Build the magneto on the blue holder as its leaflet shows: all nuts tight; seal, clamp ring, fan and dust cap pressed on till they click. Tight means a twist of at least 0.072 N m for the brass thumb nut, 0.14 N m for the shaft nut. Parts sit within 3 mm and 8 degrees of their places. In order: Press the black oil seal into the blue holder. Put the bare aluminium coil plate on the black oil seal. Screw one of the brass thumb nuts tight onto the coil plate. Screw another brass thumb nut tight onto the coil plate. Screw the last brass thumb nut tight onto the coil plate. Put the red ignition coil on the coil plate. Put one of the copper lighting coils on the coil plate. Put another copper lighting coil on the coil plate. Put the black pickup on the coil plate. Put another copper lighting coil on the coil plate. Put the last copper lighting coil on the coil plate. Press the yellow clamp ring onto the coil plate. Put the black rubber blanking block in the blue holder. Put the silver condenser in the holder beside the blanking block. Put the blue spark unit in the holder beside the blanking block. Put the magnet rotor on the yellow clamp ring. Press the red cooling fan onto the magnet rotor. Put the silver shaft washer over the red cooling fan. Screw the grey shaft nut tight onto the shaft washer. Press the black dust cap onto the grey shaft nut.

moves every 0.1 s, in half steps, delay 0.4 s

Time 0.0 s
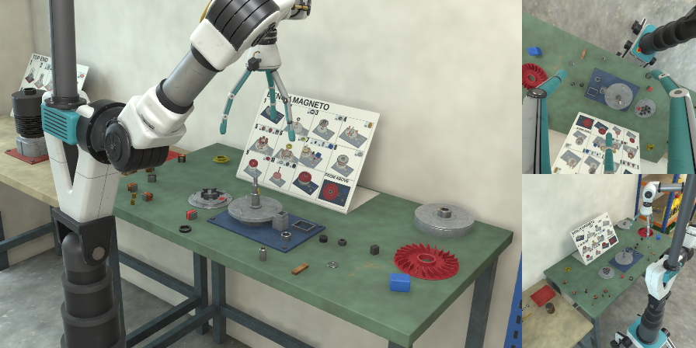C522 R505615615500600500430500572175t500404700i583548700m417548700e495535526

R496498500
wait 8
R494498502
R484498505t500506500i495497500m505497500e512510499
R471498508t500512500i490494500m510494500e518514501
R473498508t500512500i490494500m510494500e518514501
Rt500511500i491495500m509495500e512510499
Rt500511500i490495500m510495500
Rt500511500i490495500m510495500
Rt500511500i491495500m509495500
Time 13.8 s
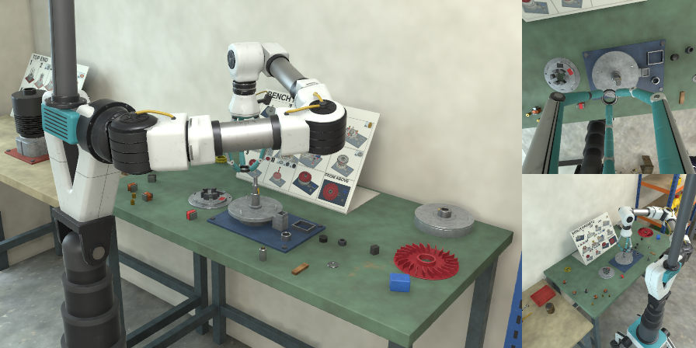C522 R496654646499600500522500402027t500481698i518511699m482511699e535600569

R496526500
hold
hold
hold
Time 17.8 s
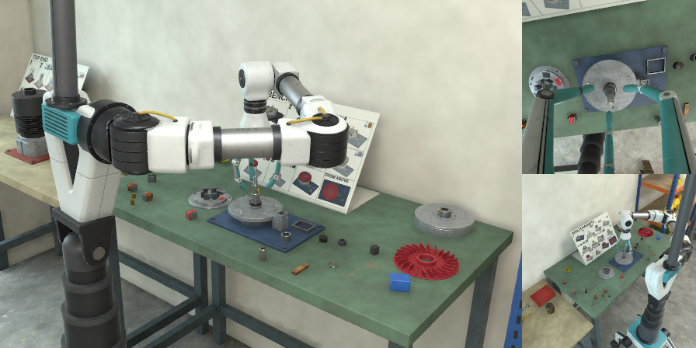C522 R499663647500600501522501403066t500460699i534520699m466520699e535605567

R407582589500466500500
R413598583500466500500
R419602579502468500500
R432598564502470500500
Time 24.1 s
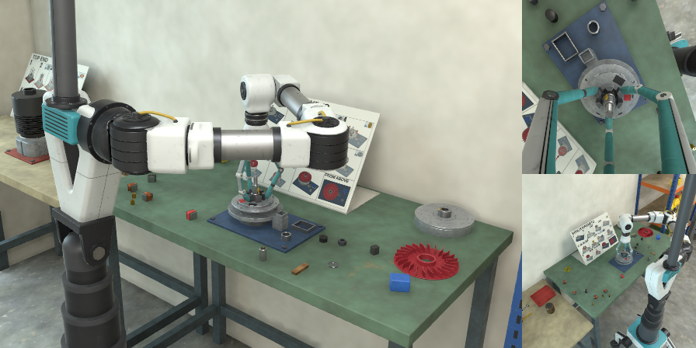C522 R500673646500600500401500516049t500470699i527516699m473516699e535607565

R496504500
R496512500
R496516500
R498512500
hold
R496500500
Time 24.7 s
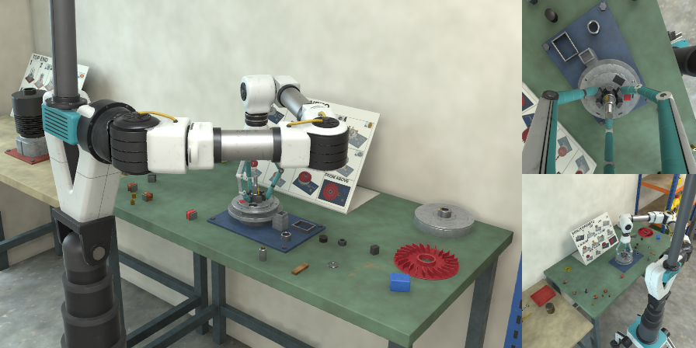C522 R500675646500600500401500516049t500470699i527516699m473516699e535608565

hold
hold
Rt500512498i484490496m516491496
Rt500501500i500500501m500500501
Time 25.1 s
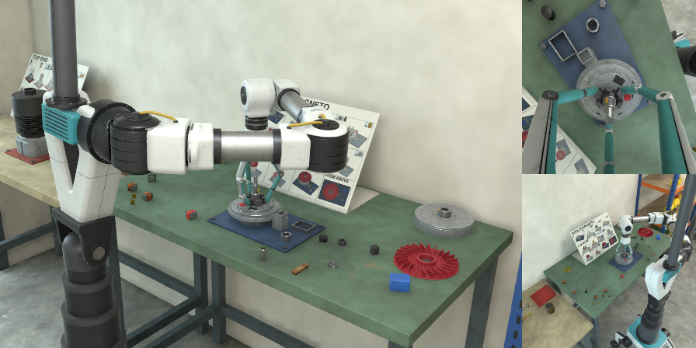C522 R500676646500600500401499516051t500469699i528516699m472516699e535608565

Rt500499500i501501500m499501500
Rt500499500i501501500m499501500
Rt500499499i501501499m499501499
Rt500498500i502501500m498501500
Rt500497500i502501500m498501500
Ri502501500
hold
R498496500t500499500i501500500m499501500
R498494500i501500500
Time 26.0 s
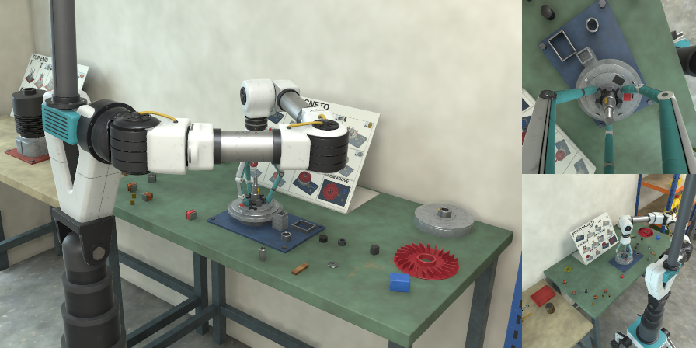C522 R500677646500600500401500516059t500464699i531518699m469518699e535609565

Rt500499500
R498476500
R498446500
R494410502
R490386503
R469388508e494446526
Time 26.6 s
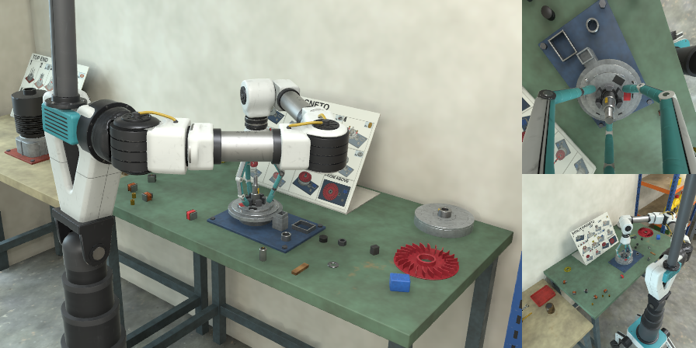C522 R500676646500600500401500516061t500463699i532519699m468519699e535608565

R437410516e491452548
R404450526e488464569
R382494533e485488585
R374534534
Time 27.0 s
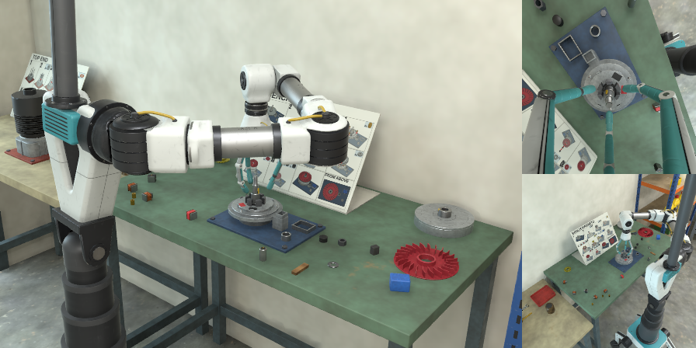C522 R500664646500600500401500516061t500463699i532519699m468519699e535603566

R376560535500500500500
R386574531
R396576528
R421560519
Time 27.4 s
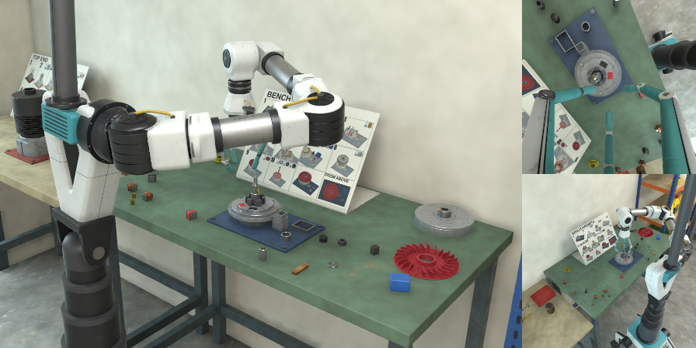C522 R487654650500600500401500516061t500463699i532519699m468519699e533596577

R451536511
hold
hold
hold
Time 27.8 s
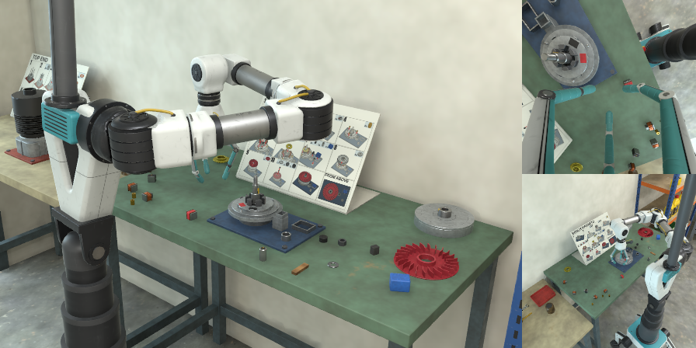C522 R465667656500600500401500516061t500463699i532519699m468519699e528602597

hold
hold
hold
hold
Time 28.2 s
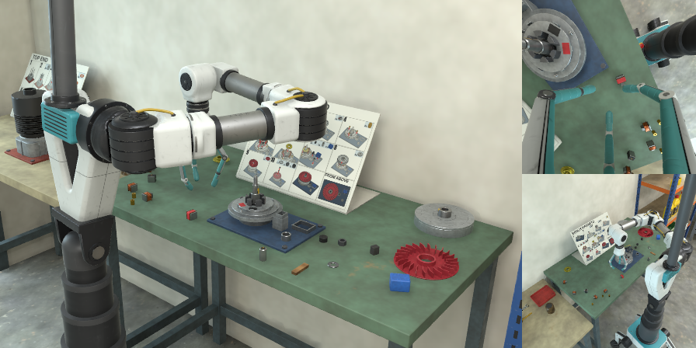C522 R461670657500600500401500516061t500463699i532519699m468519699e527603598

R498496500
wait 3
B500501501
B499509508
R496498502 B496523522
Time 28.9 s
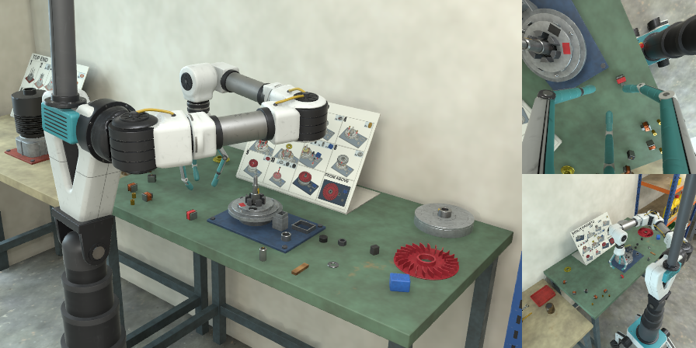C522 R462670657500600500401500516061t500463699i532519699m468519699e527603598

B493538536
B491549547
B490555553
B490554553
B491547547
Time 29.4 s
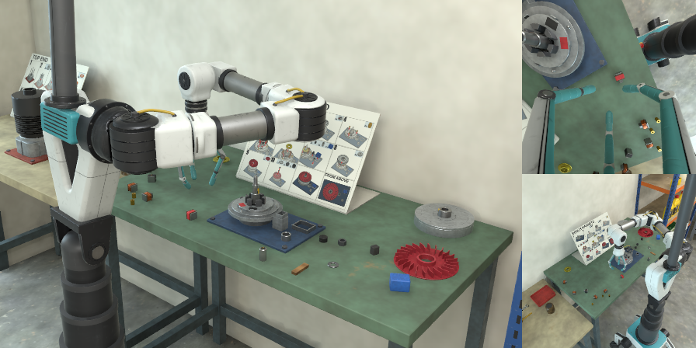C522 R455670662499600501401499512061t500463699i532519699m468519699e519603612

B493534536
B496519521
hold
hold
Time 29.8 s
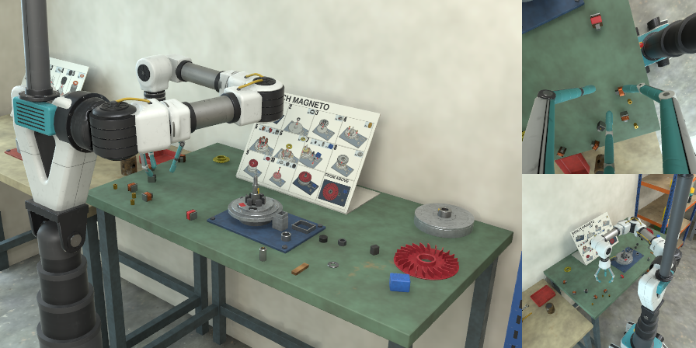C522 R424670683500600499400500498061t500463699i532519699m468519699e499603638

hold
hold
hold
hold
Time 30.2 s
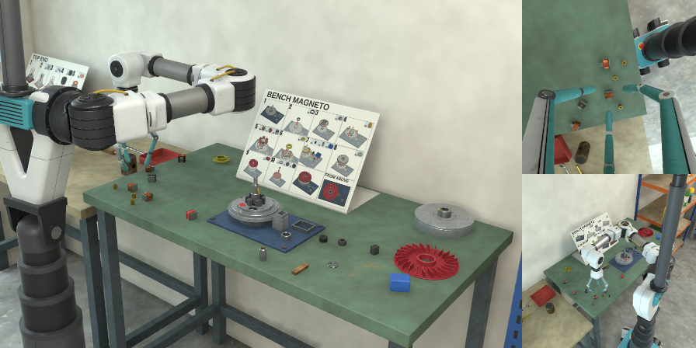C522 R410670690500600500400500491061t500463699i532519699m468519699e490603647

hold
hold
hold
hold
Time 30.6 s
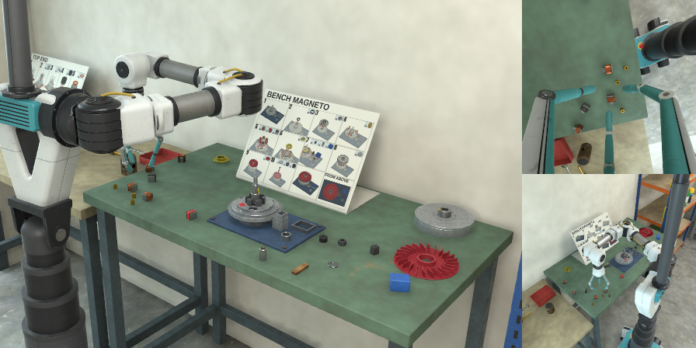C522 R412670689500600500400500491061t500463699i532519699m468519699e489603648

R497492490500472500500t500504500i496498500m504497500 B500500500
R495488478500444500500t500510500i491495500m508495500
R496496466500416500500t500511500i490494500m510494500
R497514458500402500500t500511500i490494500m510494500
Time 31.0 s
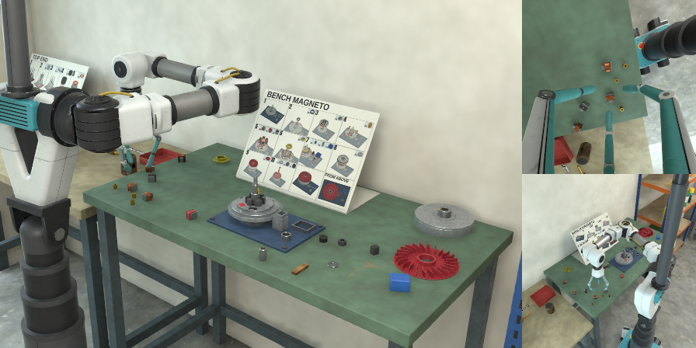C522 R411670690500600500400500491061t500463699i532519699m468519699e489603649

R497528456500390500500t500501500i500499500m501500500
R495534456500380498500t500506499i492495498m508495498
R495538458500374498500t500501500i499499500m501499500
R495540458500374498500t500503501i497499501m503498501
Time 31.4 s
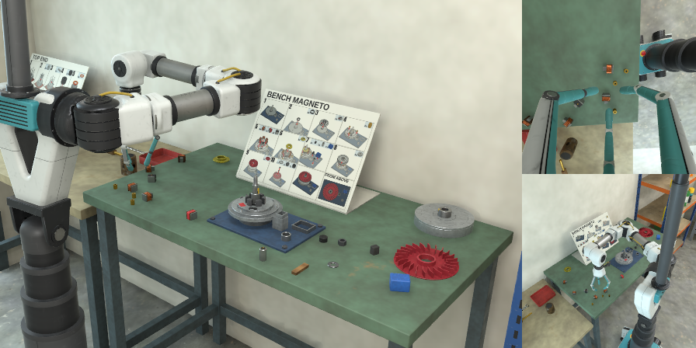C522 R410668687500600500406500466044t500472699i524514699m475515699e490603648

R496540460500380500500t500502501i499500501m501499501e513520479
R494542462498388500500t500504499i494497498m506497498
R496544470498398500500t500514495i481489493m519489493
R495546478500412500500t500503499i497498499m503498499
